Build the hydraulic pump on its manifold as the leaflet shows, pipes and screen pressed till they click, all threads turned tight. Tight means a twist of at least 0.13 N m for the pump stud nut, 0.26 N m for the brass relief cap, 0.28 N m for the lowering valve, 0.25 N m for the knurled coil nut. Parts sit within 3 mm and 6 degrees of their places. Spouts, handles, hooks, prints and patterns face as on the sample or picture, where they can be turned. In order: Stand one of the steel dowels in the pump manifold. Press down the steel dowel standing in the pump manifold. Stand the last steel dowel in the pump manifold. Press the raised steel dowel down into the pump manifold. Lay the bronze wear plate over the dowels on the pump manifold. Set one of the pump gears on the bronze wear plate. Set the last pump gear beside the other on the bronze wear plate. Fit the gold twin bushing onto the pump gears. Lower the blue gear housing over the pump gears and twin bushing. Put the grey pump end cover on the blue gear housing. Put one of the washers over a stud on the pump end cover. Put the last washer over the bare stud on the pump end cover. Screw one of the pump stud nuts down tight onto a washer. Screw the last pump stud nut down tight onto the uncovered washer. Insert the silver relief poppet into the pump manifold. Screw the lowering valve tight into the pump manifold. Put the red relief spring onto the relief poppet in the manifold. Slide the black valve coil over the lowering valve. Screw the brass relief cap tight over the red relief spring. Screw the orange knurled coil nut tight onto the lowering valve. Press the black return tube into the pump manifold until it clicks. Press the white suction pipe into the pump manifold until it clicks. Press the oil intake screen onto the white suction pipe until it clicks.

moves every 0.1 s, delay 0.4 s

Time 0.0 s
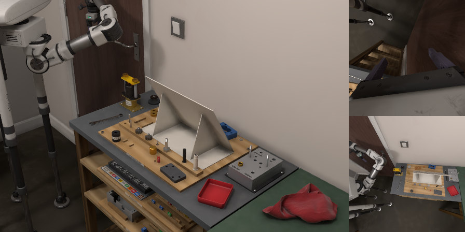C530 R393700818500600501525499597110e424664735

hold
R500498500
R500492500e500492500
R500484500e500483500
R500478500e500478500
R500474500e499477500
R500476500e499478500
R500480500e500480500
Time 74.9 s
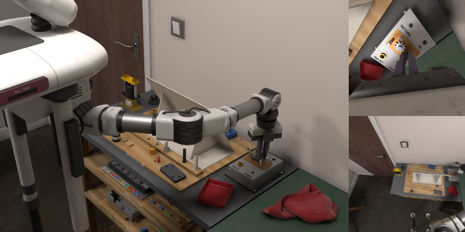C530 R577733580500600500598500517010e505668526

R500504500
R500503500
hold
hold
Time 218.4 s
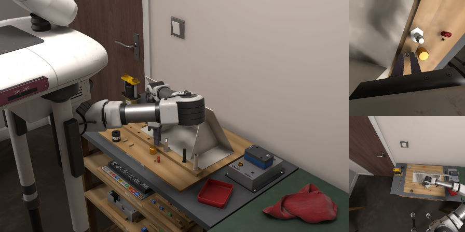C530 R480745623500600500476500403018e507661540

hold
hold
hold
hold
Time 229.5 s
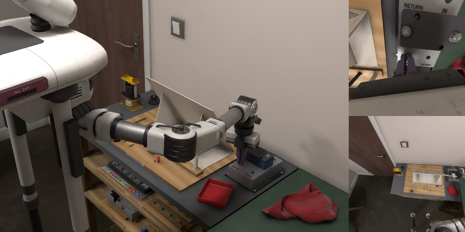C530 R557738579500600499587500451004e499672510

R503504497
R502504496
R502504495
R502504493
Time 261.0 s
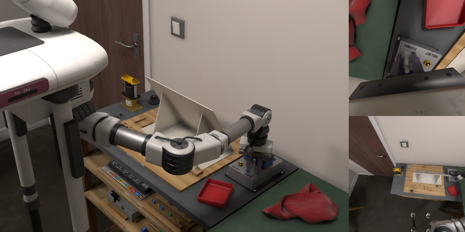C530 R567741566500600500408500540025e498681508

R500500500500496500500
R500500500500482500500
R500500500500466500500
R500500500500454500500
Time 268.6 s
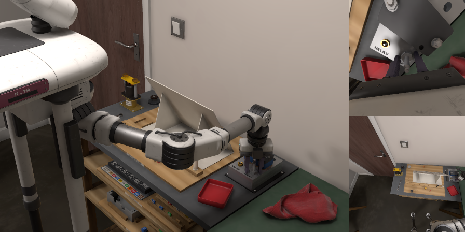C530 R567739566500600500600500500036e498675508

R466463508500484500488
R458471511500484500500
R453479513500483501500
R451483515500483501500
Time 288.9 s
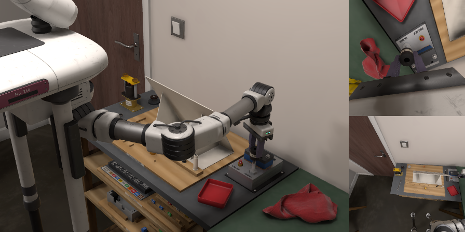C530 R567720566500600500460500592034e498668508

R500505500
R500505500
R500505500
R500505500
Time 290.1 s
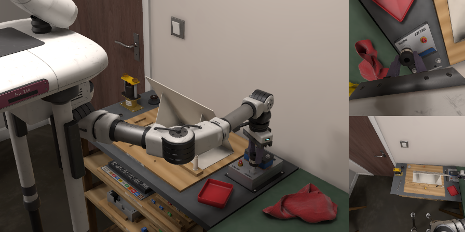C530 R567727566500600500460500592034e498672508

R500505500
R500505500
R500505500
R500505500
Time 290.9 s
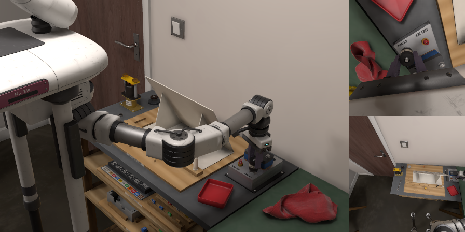C530 R567732566500600500460500592034e498674508

hold
hold
R500500500
hold
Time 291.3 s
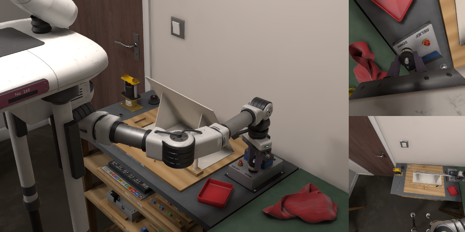C530 R567734566500600500460500592034e498675508

hold
hold
R500500500500500500510
R500500500500500500508
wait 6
R500494500
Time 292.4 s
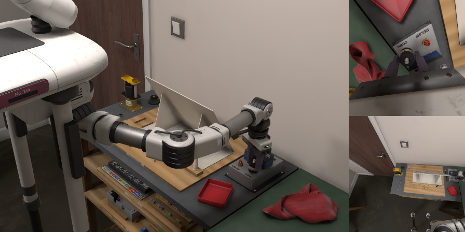C530 R567734566500600500460500592042e498675508

R499486500
R496477500
R491472499
R478473499500499500500
R464477500500498500500
R454484501500497501500
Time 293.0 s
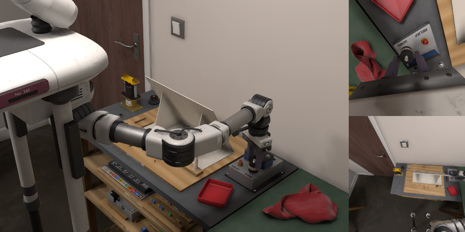C530 R566728566500600500460500592042e498672507

R450490503
R449495506500498501500
R450497510500497500500
R451500516
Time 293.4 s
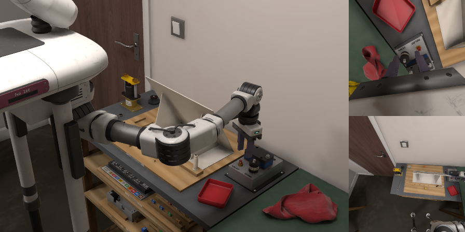C530 R553718567500600500457500590042e493667499

R453502522500498501500
R457504528500497501500
R460505533e512505516
R462507536500498501500e515505520
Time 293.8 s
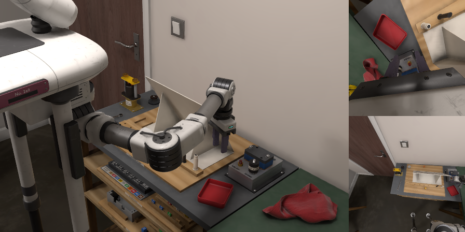C530 R531716571501600500455500589042e487666492

R464509537500497501500
R464510535
R462510533501498500500
R460511531501497500500
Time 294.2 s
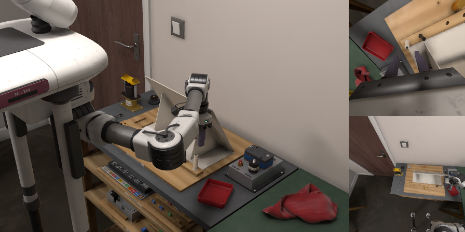C530 R513718586501600500451500587042e492667498

R459513529500497501500
R459516526500498501500
R461519524500498500500
R466522519501498500500e510515528
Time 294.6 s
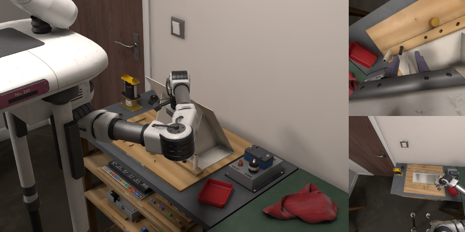C530 R497723601501600500448500585042e499668510

R473525514501498500500
R484522508
R494515504
R499507501
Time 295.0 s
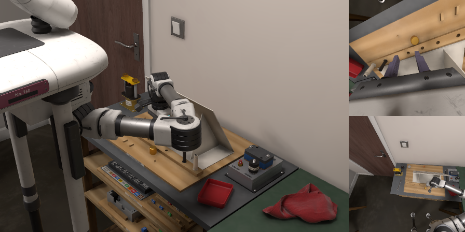C530 R480731611500600500445500584042e504671524

hold
hold
hold
hold
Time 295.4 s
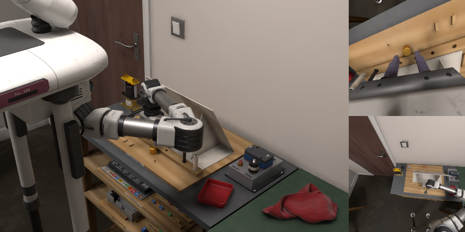C530 R475738614500600501445500583042e505675528

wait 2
R500506500
R500513500
R500518500
R500520500
R500516500
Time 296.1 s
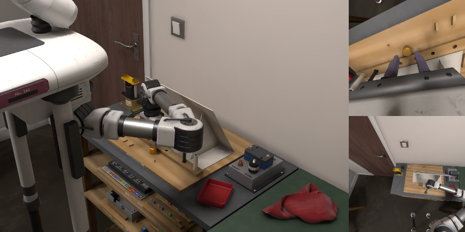C530 R476739613500600501445500583042e505676528

R500510500
hold
hold
R500500501500500500460
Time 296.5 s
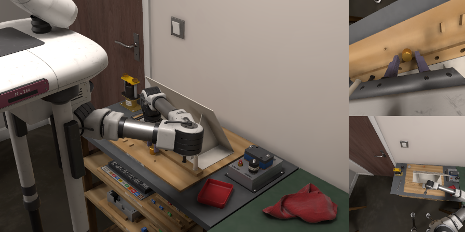C530 R476747613500600501445500583042e505679528

R500500500500500501460
R500500500500500501460
R500500500500500500465
hold
hold
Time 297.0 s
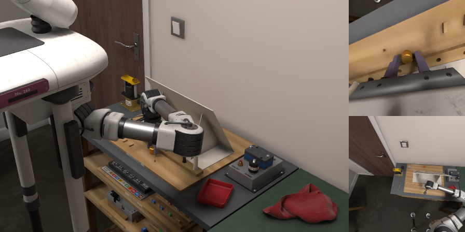C530 R476748614500600501444500583041e505680528

hold
hold
hold
hold
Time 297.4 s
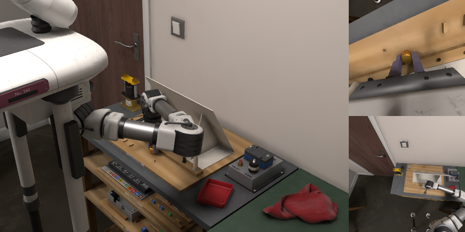C530 R476748613500600501444499583026e505680528

R501493500
R502485499500501500500
R506473494500504500500
R511463488500508500500e496483482
R518458481500512500500e493482474
R523458477499515500500
R526459475499516500500
R528461473500517500500
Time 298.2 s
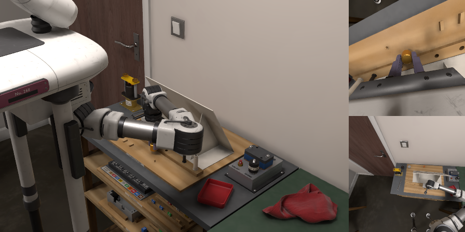C530 R477739612500600501448499585026e504674524

R529462472500516500500
R530464472500516500500
R533466472499516500500
R535468472499516500500
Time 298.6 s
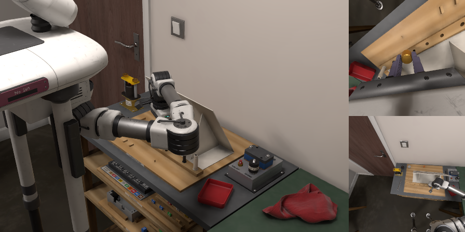C530 R488721601500600501469499595026e499665509

R537471473500516500500e483480482
R540476474500516500500e483474486
R542485480500515500500e490481494
R544498487500515499500
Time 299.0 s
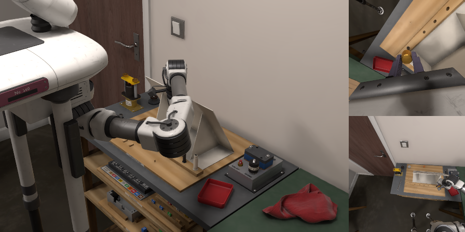C530 R502705589499600501493499600026e491659498

R545515495499515499500
R544527503499515500500
R543533507500516499500
R543534507500516499500
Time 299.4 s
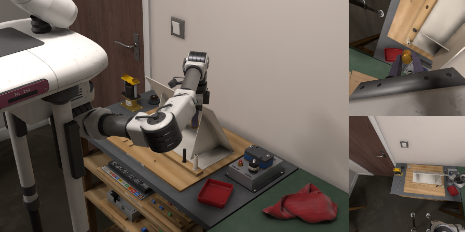C530 R519697578499600501517499599026e487652495

R544533504500516499500
R544533500500516499500
R535535498500515499500
R524536498500512499500
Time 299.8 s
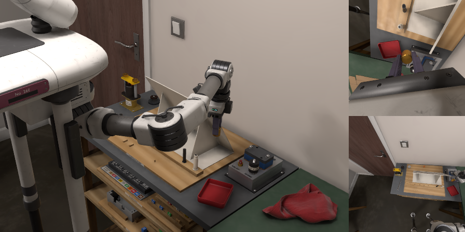C530 R538708579499600500540500592026e493657502

R513530500500507499500
R504520501
R500510501
R500503500500500500500
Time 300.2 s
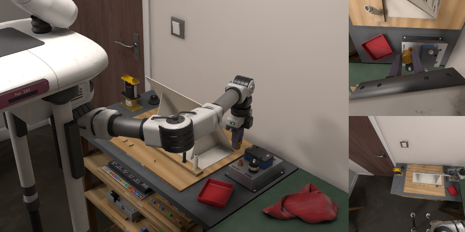C530 R555723578499600500560500580026e498664508

hold
hold
hold
hold
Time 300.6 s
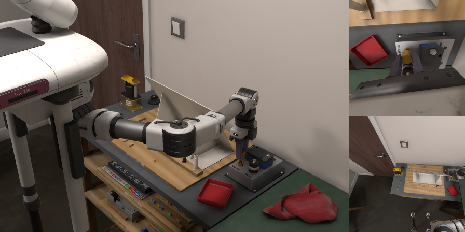C530 R557730578500600500563500578026e498667509

hold
R500500500
R500502500
R500505500
R500506500
R500505500
R500505500
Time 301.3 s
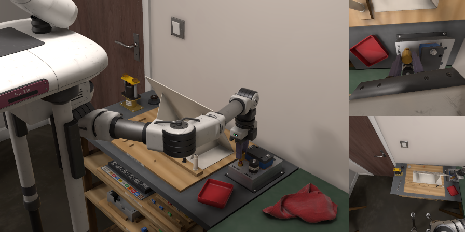C530 R557731578500600500563500578026e498667509

R500505500
R500505500
R500505500
R500505500
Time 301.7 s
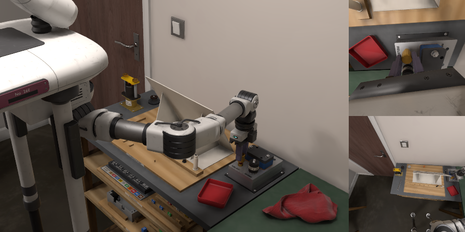C530 R557733578500600500563500578026e499669509

R500505500
R500505500
R500503500
hold
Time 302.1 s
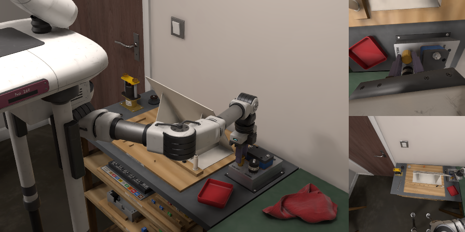C530 R557736578500600500563500578026e499670509

hold
R500501500500518500500
R500501500500537500500
R500501500500547500500
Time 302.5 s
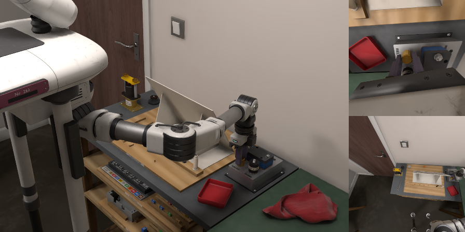C530 R557737578500600500563500578026e499670509

R500501500500552500500
R500501500500555500500e500501500
R500501500500555500500
R500501500500555500500
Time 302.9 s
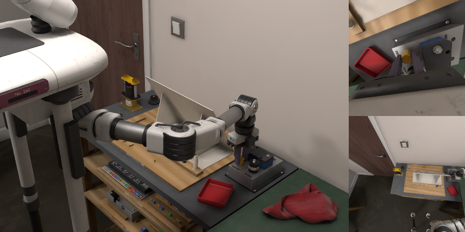C530 R557737578500600500591500542026e499670509

R500501500500555500500
R500501500500555500500e501501501
R500501500500555500500
R500500500500555500500
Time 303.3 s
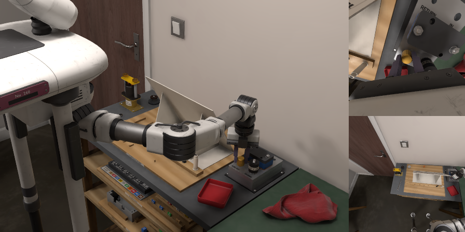C530 R557737578500600500592500461026e499669509

R500500500500555500500
R500500500500556500500
R500500500500556501500e500501500
R500500500500555501500
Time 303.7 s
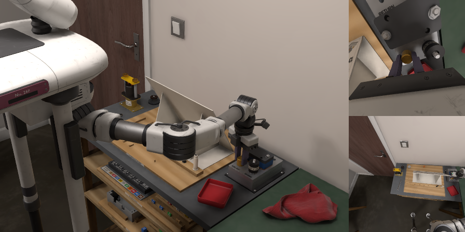C530 R557737578500600500533500406026e499669509

R500500500500555500500
R500500500500555500500
R500500500500555501500
R500500500500555500500
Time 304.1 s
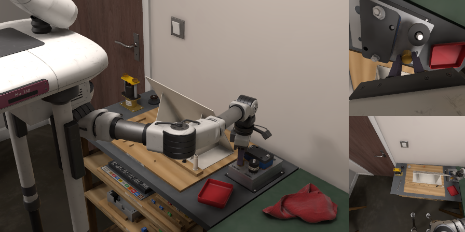C530 R557737578500600500452500412026e499669509

R500500500500554501500
R500500500500550501500e500501500
R500500500500543500510
R500500500500525500507
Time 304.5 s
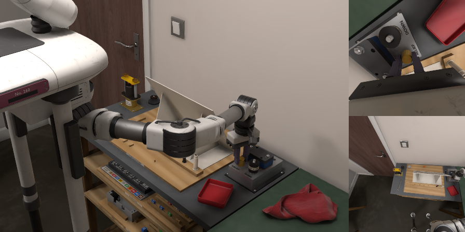C530 R557737578501600500403501476026e499667509

R500500500500508501500
hold
R499500500500498500500
R499500500500490500500
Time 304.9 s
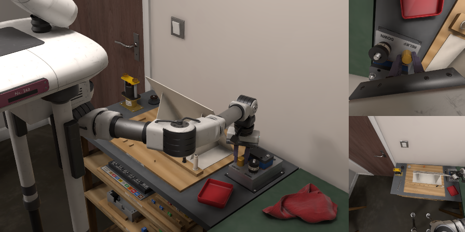C530 R557737578501600500406500535026e499667509

R500500500500480500500
R501500500500465500500
R500500500500453500500
R500500500500447500500
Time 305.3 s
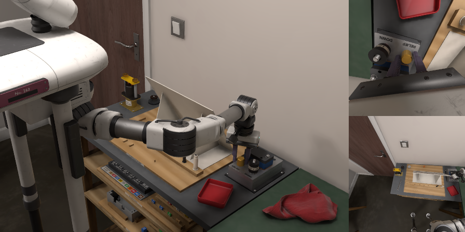C530 R557737578500600500405500530033e499667509

R500500500500446500500
R500500500500446500500
R500500500500446500500
R500500500500446500500
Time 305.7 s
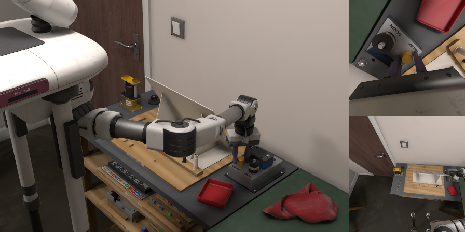C530 R557737578500600500406500466033e499667509

R500500500501446500500
R500500500501446500500
R500500500500446500500
R500500501500446499500
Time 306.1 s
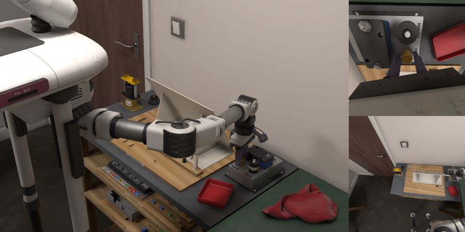C530 R557737578500600500460500408033e499668509

R500500501500446500500e500505500
R500499500500446500500
R500500499500446500500
R500500499500446500500
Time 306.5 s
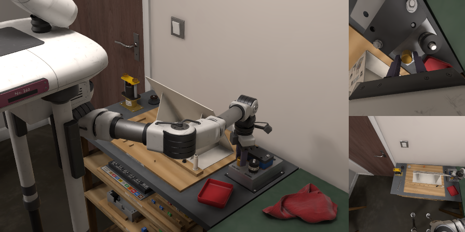C530 R557737578500600500540500408033e499669509

R500500500500446500500
R500500500500446500500
R500500500500446500500
R500500500501446500500
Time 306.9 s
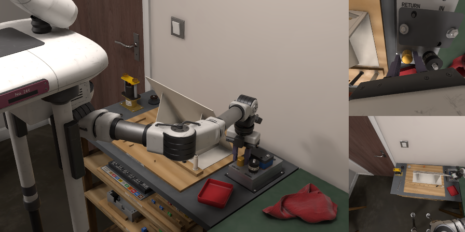C530 R557737578500600500594500466033e499670509

R500500500501448500500
R500500500500459500500
R500500501500473500467
R500500501500486500500
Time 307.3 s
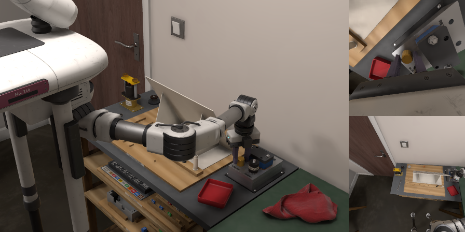C530 R557737578500600500589500545033e499670509

R500500500
hold
hold
hold
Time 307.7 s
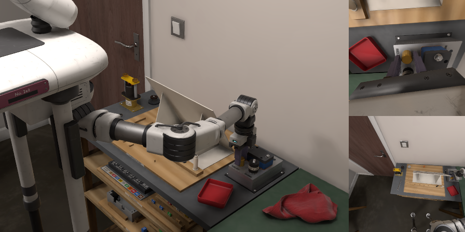C530 R557737578500600500561500580033e499670509

hold
R500500500500509500500
R500500500500520500500
R500500500500535500500
R500500500500548500500
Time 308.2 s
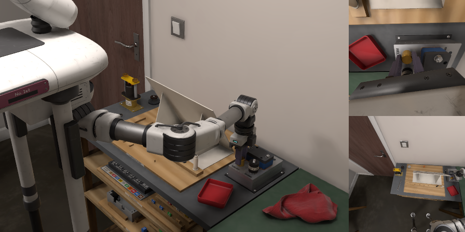C530 R557737578500600500560500580027e499670509

R500500500500553500500e501502501
R500500500500554500500
R500500499500554500500
R500500499500554501500
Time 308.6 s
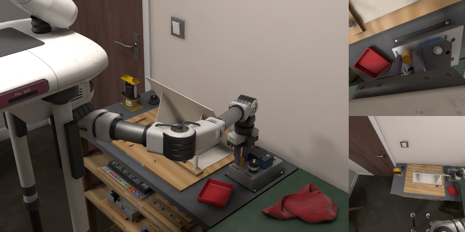C530 R557737578500600500591500541027e499670509

R500500500500555501500
R499500500500555501500
R499500500500554501500
R499500500500554501500
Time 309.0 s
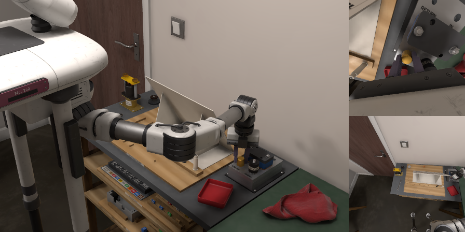C530 R557737578500600500592500462027e499670509

R499500500500554501500
R499500500500554501500e500503500
R499500500500555501500
R499500500500555501500
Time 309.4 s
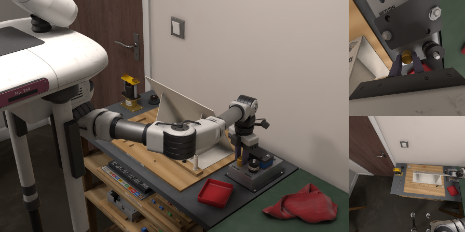C530 R558737578501600500535500406027e499669509

R499500500500554500500
R499500501500554500500
R499500501500554500500
R499500501500554500500
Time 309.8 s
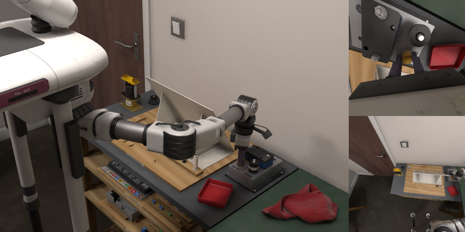C530 R558737578500600500455500411027e499669509

R499500501500554500500
R499500501500552500500
R500500501500541500500
R500500501500527500510
